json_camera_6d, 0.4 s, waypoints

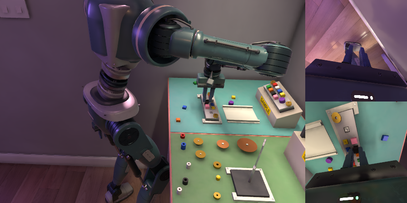R 246 -11 1069, -1 82 57, -100 -3 3, 16. L -316 219 1515, -2 83 55, 84 -29 47, 21. Base. Camera 1454, 1 -82 -57
{"right": {"position": [0.246, -0.011, 1.069], "rotation": [-0.042, 0.570, -0.821, -0.999, -0.034, 0.027], "gripper": 0.016}, "left": {"position": [-0.316, 0.219, 1.515], "rotation": [-0.549, -0.473, 0.690, 0.836, -0.286, 0.469], "gripper": 0.021}, "base": [0.000, 0.000, 0.000]}

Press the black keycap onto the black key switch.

{"right": {"position": [0.246, -0.006, 1.073], "rotation": [-0.043, 0.570, -0.820, -0.999, -0.034, 0.028], "gripper": 0.011}, "left": {"position": [-0.315, 0.219, 1.515], "rotation": [-0.540, -0.474, 0.695, 0.841, -0.284, 0.460], "gripper": 0.021}, "base": [0.000, 0.000, 0.000]}
